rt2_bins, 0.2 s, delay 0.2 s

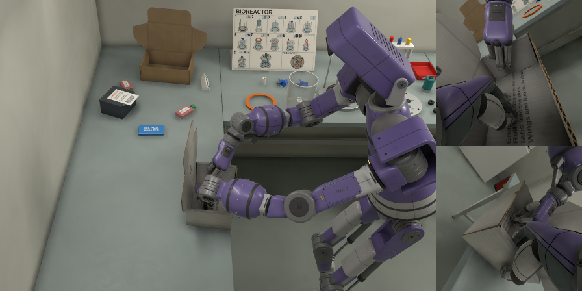R 550 -155 843, 47 -16 -87, 22 97 -6, 24, tips 16 30 123, 23 69 125, 6 69 124, -10 42 62. L 569 -6 816, -2 5 -100, -24 97 6, 0, tips 15 -43 123, 24 -47 124, 5 -46 123, -10 -43 56. Base. Camera 624 1122 2137, -5 -74 -67, -100 3 4

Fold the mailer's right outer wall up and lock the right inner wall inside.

0 128 127 130 148 124 139 203 128 129 128 128 127 129 128 128 128 128 128 128 128 128 128 128 128 128 255 128 128 128 128 128 128 128 128 128 128 128 128 128 128 128
